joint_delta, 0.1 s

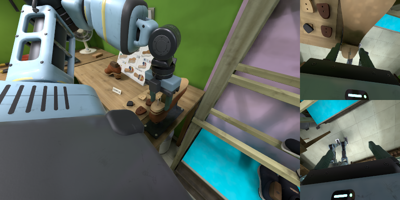R joints 159 60 -86 113 125 -115 62, 368 -298 310, 0 0 -100, 0 -100 0, 110. L joints 6 126 37 131 120 -75 67, 371 277 156, 0 0 -100, 19 -98 0, 59. Torso joints 368. Base. Head 55 42. Camera 176 68 425, 43 60 -67, 82 -58 0

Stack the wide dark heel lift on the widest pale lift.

R499500500501500501500500 L516492523480525460481500 B500500500 E499500
